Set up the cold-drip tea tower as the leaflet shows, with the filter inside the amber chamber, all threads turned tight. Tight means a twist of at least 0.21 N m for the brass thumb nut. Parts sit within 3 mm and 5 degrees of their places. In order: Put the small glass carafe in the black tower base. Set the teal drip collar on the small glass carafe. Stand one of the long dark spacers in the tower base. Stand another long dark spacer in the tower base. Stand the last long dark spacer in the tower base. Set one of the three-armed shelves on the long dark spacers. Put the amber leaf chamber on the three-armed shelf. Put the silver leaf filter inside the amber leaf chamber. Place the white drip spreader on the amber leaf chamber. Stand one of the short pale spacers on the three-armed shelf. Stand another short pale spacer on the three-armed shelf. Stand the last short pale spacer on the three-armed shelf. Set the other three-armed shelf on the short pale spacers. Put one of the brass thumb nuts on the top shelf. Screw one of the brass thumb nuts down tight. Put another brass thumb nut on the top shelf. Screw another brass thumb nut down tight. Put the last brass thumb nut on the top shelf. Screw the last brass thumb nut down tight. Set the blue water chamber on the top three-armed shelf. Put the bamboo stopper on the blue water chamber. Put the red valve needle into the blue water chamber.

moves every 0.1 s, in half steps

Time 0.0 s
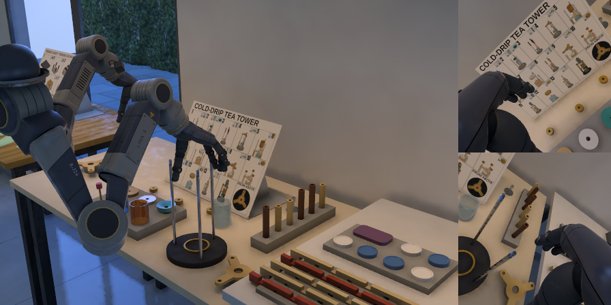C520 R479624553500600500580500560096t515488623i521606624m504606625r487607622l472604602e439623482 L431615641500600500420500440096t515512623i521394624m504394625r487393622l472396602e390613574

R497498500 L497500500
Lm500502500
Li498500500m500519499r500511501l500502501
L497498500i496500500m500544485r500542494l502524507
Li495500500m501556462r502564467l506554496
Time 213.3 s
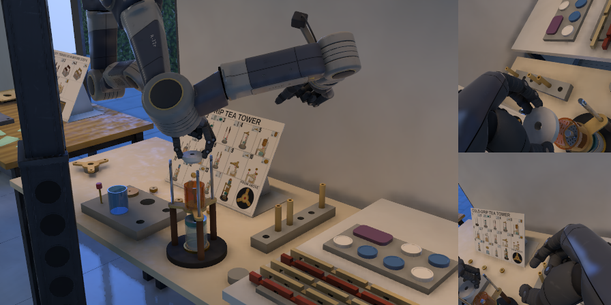C520 R529575536437564544558500582013t515527624i516567625m506543574r490540566l479539559e474565486 L476624577500600501401500487045t515486624i525426626m506426625r490457556l478458551e410590640

L494578498
L496562502
L498546503
L498526503
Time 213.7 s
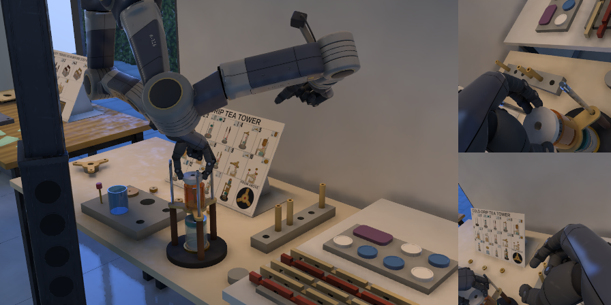C520 R529575536437564544558500582013t515527624i516567625m506543574r490540566l479539559e474565486 L475637578500600501401500487045t515486624i525426626m506426625r490457556l478458551e408590641

hold
L497498500498500499500
hold
hold
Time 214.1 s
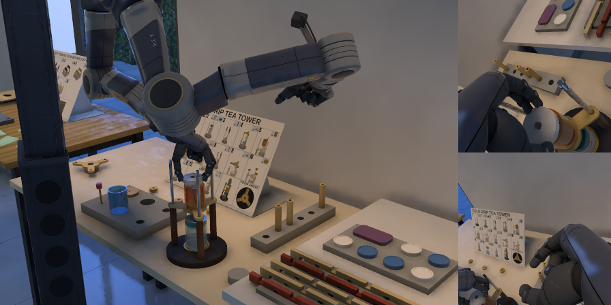C520 R529575536437564544558500582013t515527624i516567625m506543574r490540566l479539559e474565486 L475637577500600500401500487045t515486624i525426626m506426625r490457556l478458551e407590641

L500500500
L503504500498500499500
L503506500
L499508502
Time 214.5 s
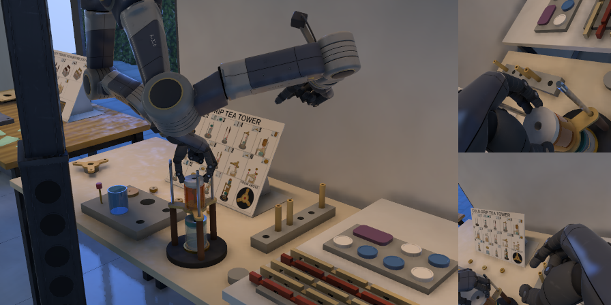C520 R529575536437564544558500582013t515527624i516567625m506543574r490540566l479539559e474565486 L476638577500600499401500487045t515486624i525426626m506426625r490457556l478458551e407590641

L497508500
L497508500
L497504500
hold
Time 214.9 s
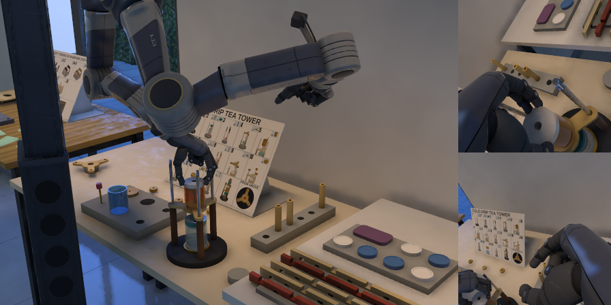C520 R529575536437564544558500582013t515527624i516567625m506543574r490540566l479539559e474565486 L476640577500600500401500487045t515486624i525426626m506426625r490457556l478458551e407590641

hold
Lt501492499i499504499m500504499
Lt500499500i500501500m500501500
Lt500502500i500498500m500498500
Lt500502500i500497500m500497500
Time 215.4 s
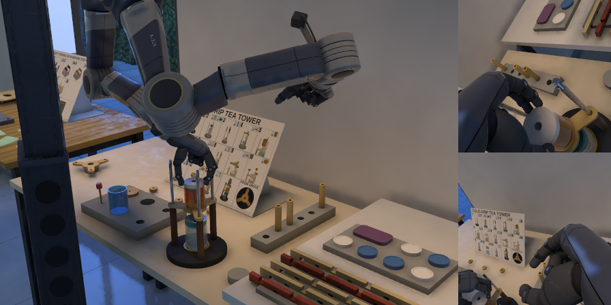C520 R529575536437564544558500582013t515527624i516567625m506543574r490540566l479539559e474565486 L476640577500600500401500487049t515488624i525424626m506425625r490457556l478458551e407590641

Lt500503500i500496500m500496500
Lt500507500i500490500m500491500r500501502l500501501
Lt500505500i500492500r500503503l500502504
Lt500502500i499494500m500494500r500501505l500501503
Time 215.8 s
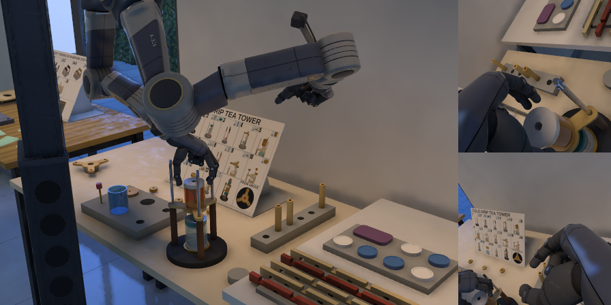C520 R529575536437564544558500582013t515527624i516567625m506543574r490540566l479539559e474565486 L476640577500600500401500487063t515493624i525415626m506416625r490459558l478460553e407590641

Lt500499500r500501503l501501505
Lr500499505
Lr500501505l501501504
Lr500501505
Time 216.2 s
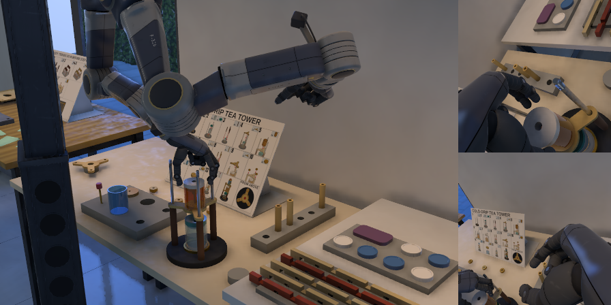C520 R529575536437564544558500582013t515527624i516567625m506543574r490540566l479539559e474565486 L476640577500600500401500487063t515492624i524415626m506415625r490459564l479461558e407590641

L500486500l500500502
L506460499500502500500l500500501
L525444493500506500500
L554444487500508500500
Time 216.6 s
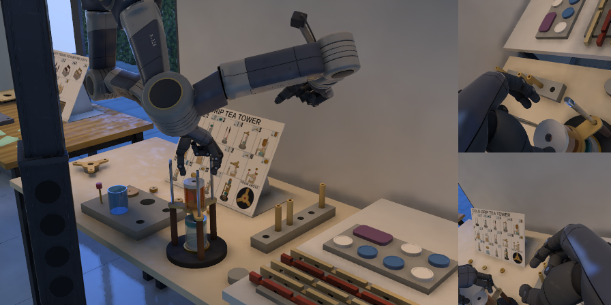C520 R529575536437564544558500582013t515527624i516567625m506543574r490540566l479539559e474565486 L480631576500600500401500490063t515492624i524415626m506415625r490460566l479461560e409590640

L578458480500510500500
L593480476500514500500
L601500486500514500500
L601512503500514500500
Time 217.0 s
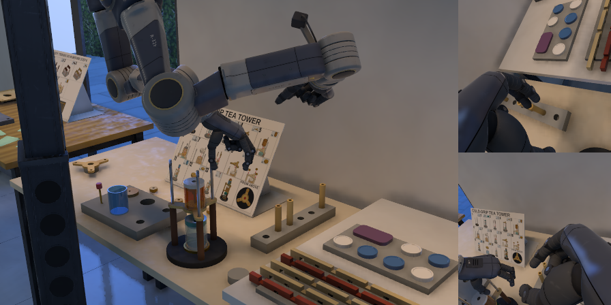C520 R529576536437564544558500582013t515527624i516567625m506543574r490540566l479539559e474565486 L502628572500600500400500499063t515492624i524414626m506415625r490460566l479461560e426590635

L592524526498514499500
L578536549498514499500
L567546565498514499500
L559552572498514499500
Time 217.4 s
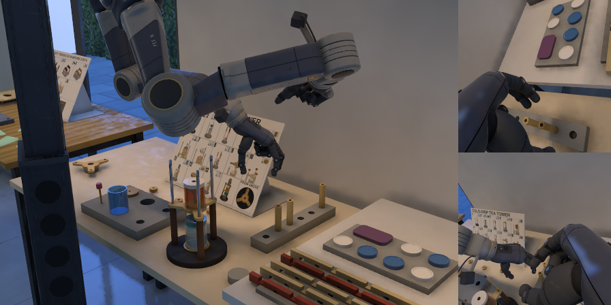C520 R529575536437564544558500582013t515527624i516567625m506543574r490540566l479539559e474565486 L519636583499600500401499510063t515492624i524414626m506415625r490460566l479461560e431588635

L551562566501514498500
L539574555501512498500
L525576537498510499500
L512570521498506499500
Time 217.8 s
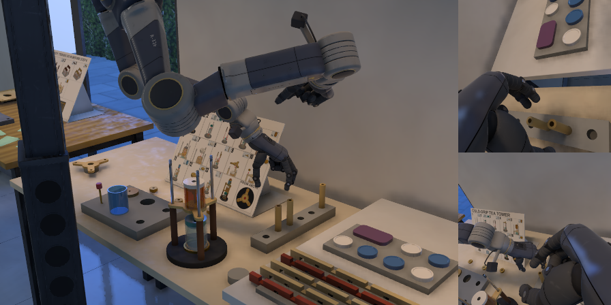C520 R529575536437564544558500582013t515527624i516567625m506543574r490540566l479539559e474565486 L527652593499600500402499519063t515492624i524414626m506415625r490460566l479461560e434587637

L500550510
L495522504
hold
L497500500
hold
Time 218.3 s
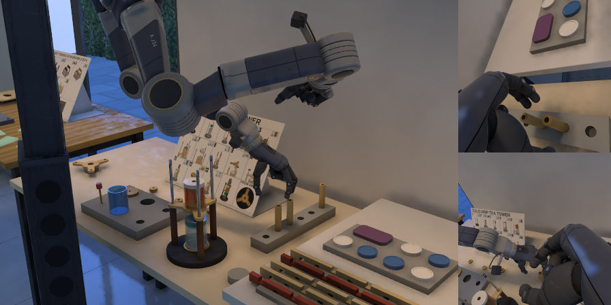C520 R529575536437564544558500582013t515527624i516567625m506543574r490540566l479539559e474565486 L527657593500600500402500519063t515492624i524414626m506415625r490460566l479461560e435587637

hold
L508514499501502498500t500492500i500507500m500508500
L520530497t500488500i500511500m500512500
L517538497500500500500t500488500i500511500m500512500
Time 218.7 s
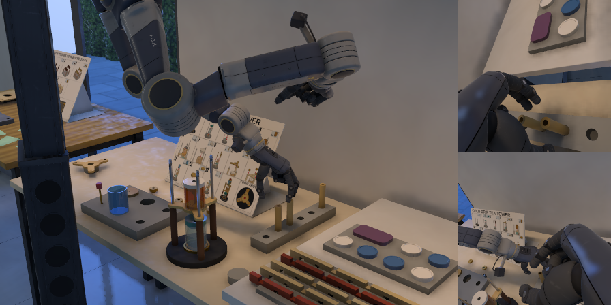C520 R529575536437564544558500582013t515527624i516567625m506543574r490540566l479539559e474565486 L530660593500600500402500520051t515486625i524420626m506421625r490460566l479461560e439586636

L507538500t500495500i500505500m500505500
L502532501t500497500i500505500m500503500
L499524502t500497500
Lt500497499i500503499m500503499r500500499
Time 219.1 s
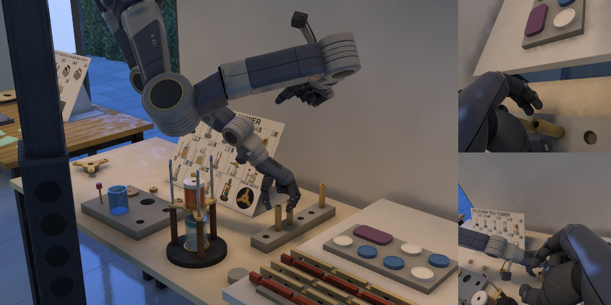C520 R529575536437564544558500582013t515527624i516567625m506543574r490540566l479539559e474565486 L531667592500600500402500520037t515480625i524428626m506428625r490460566l479461560e443584634

L496502502t500498500i500501500m500501500r499500500
Lr499500500
L496500502r500500501
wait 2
Lt500495500i500506500m500505500
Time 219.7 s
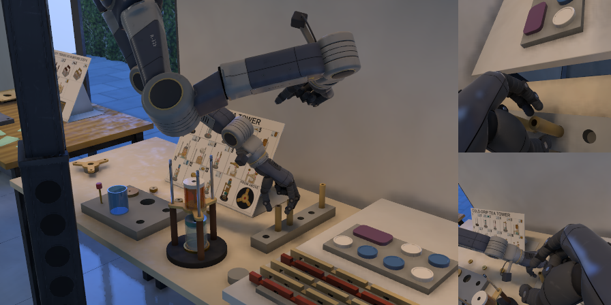C520 R529575536437564544558500582013t515527624i516567625m506543574r490540566l479539559e474565486 L531668593500600500402500520034t515478625i524429626m506429625r490460567l479461560e443584634

L497498500
Lt500495500i500506500m500505500r500500499
Lt500495500i500506500m500505500
Lt500495500i500506500m500505500
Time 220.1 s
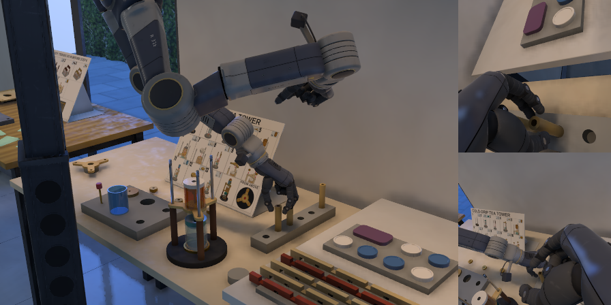C520 R529575536437564544558500582013t515527624i516567625m506543574r490540566l479539559e474565486 L531668593500600500402500520022t515472625i524436626m506435625r490460566l479461560e443584634

Lt500495500i500506500m500505500
Lt500495500i500507500m500505500
Lt499495500i500507500m500505500
Lt499500500i500507500m500501500
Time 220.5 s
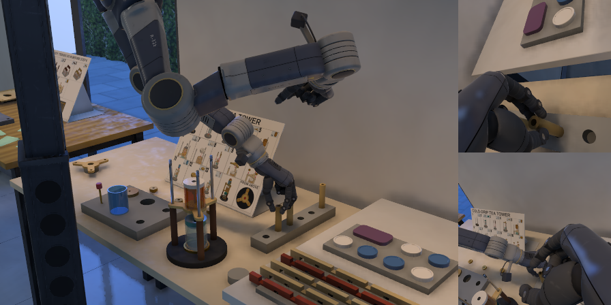C520 R529575536437564544558500582013t515527624i516567625m506543574r490540566l479539559e474565486 L531668593500600500402500520012t515468625i524443626m506440626r490460566l479461560e443584634

Lt500495499i499503499m500502499
Lt501489496i499503497m500504497r500499498l500500498
Lt502485495i499504497m500506497r500500497l501500497
Lt502488496i499503498m500505498r500500497
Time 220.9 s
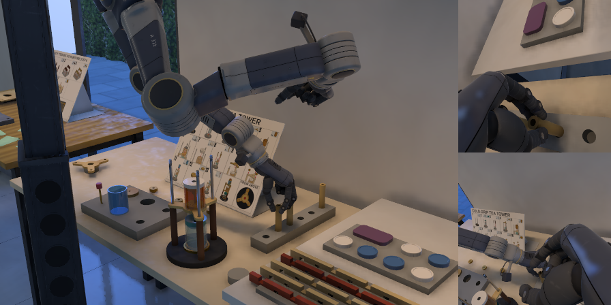C520 R529575536437564544558500582013t515527624i516567625m506543574r490540566l479539559e474565486 L531668593500600500402500520009t515466624i524444625m507440625r490459564l479461558e443584634

Lt501491497i499504499r500500497l501499497
Lt501491497r500500497
Li499505498m499506497r500500497l500500498
Lt501490497r500500497l500500498
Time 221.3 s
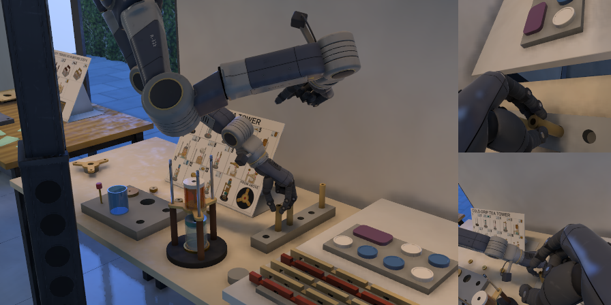C520 R529575536437564544558500582013t515527624i516567625m506543574r490540566l479539559e474565486 L531668593500600500402500520009t516466624i524444626m506440625r490460561l479460555e443584634

L497484500m499507497l500500498
L499456502t501489497m500506498r500499497l500499498
L499428502l500499498
L497406500t501488496i498505498
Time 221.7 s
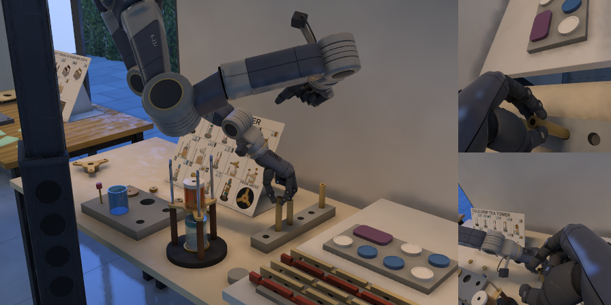C520 R529575536437564544558500582013t515527624i516567625m506543574r490540566l479539559e474565486 L531659593500600500402500519009t516466624i524444625m506440625r490459558l479459552e440586636

L496394502t501487496i498506498m500508497r499499499l500499499
L498390503l500499499
L497390500
L498390499r500499499
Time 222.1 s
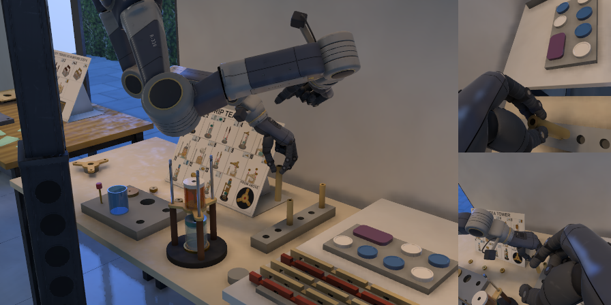C520 R529575536437564544558500582013t515527624i516567625m506543574r490540566l479539559e474565486 L531636593501600500402501520009t516466624i524444625m506440625r490458557l478458551e437587638

L496390499
L490390500
L471398499
L443414494
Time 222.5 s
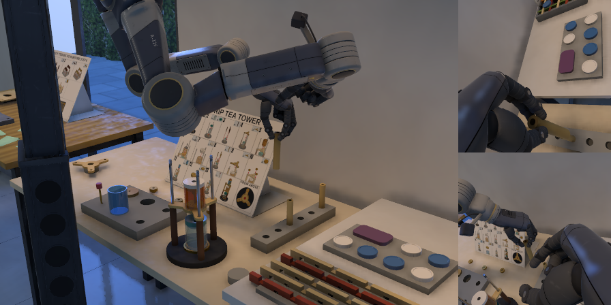C520 R529575536437564544558500582013t515527624i516567625m506543574r490540566l479539559e474565486 L528613592501600500402501520009t516466624i524444625m506440625r490458556l478458551e439586638

L417436490
L400460488
L393476485502498501500
L390484485
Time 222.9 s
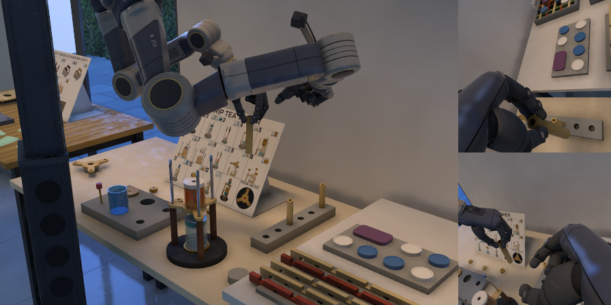C520 R529575536437564544558500582013t515527624i516567625m506543574r490540566l479539559e474565486 L509603590501600500402501519009t516466624i524444625m506440625r490458556l478458551e428589637

L390484485
L390484485
L390486485499498502500
L390486485
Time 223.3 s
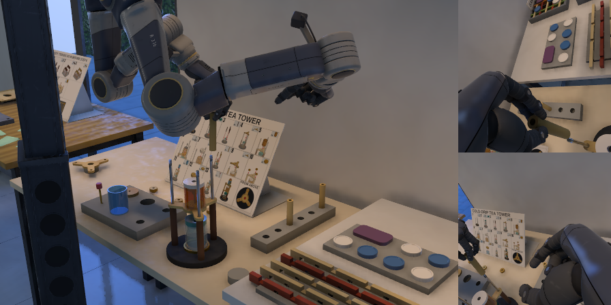C520 R529575536437564544558500582013t515527624i516567625m506543574r490540566l479539559e474565486 L485599586501600500402501518009t516466624i524444625m506440625r490458556l478458551e413591639

L394488486
L406496487
L427508489
L450518494
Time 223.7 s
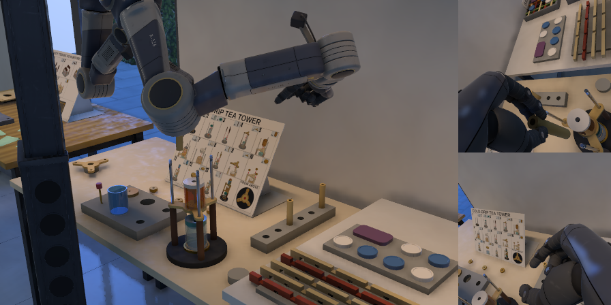C520 R529575536437564544558500582013t515527624i516567625m506543574r490540566l479539559e474565486 L466598583500600500402500518009t516466624i524444625m506440625r490458556l478458551e401589642

L471518496
L486510500
hold
L499500502
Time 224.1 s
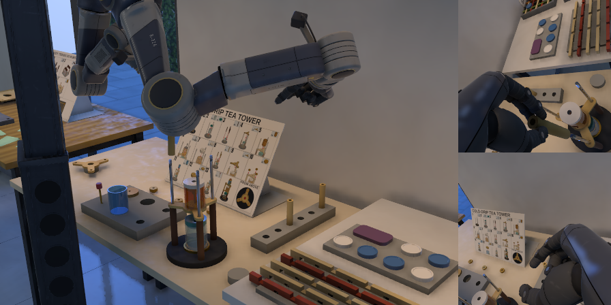C520 R529575536437564544558500582013t515527624i516567625m506543574r490540566l479539559e474565486 L462601583500600500402500518009t516466624i524444625m506440625r490458556l478458551e397589644

hold
L494500501501500498500
L492502497502500497500
L489504495503500495500
